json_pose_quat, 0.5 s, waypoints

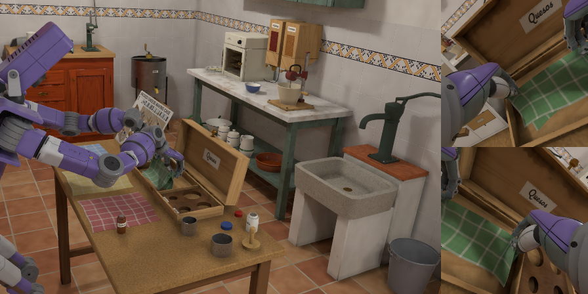R 675 -86 76, 1 0 -100, 100 0 1, 0, tips 18 49 120, 21 62 126, 4 57 124, -12 55 121. L 666 94 82, 0 0 -100, -100 0 0, 0, tips 16 -57 121, 21 -70 125, 4 -65 125, -13 -63 122. Base. Camera -63 -1680 877, 48 80 -35, 87 -49 8
{"right": {"position": [0.675, -0.086, 0.076], "rotation": [0.000, 0.706, 0.708, 0.004], "gripper": 0.000, "thumb": [0.018, 0.049, 0.120], "index": [0.021, 0.062, 0.126], "middle": [0.004, 0.057, 0.124], "ring": [-0.012, 0.055, 0.121]}, "left": {"position": [0.666, 0.094, 0.082], "rotation": [0.001, -0.708, 0.706, -0.002], "gripper": 0.000, "thumb": [0.016, -0.057, 0.121], "index": [0.021, -0.070, 0.125], "middle": [0.004, -0.065, 0.125], "ring": [-0.013, -0.063, 0.122]}, "base": [0.000, 0.000, 0.000]}

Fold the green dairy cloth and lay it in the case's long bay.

{"right": {"position": [0.654, -0.085, 0.107], "rotation": [-0.014, 0.692, 0.721, 0.013], "thumb": [0.019, 0.068, 0.110], "index": [0.020, 0.042, 0.118], "middle": [0.004, 0.051, 0.121], "ring": [-0.012, 0.056, 0.122]}, "left": {"position": [0.634, 0.092, 0.127], "rotation": [0.014, -0.721, 0.693, 0.014], "thumb": [0.019, -0.079, 0.108], "index": [0.020, -0.050, 0.119], "middle": [0.004, -0.058, 0.122]}}
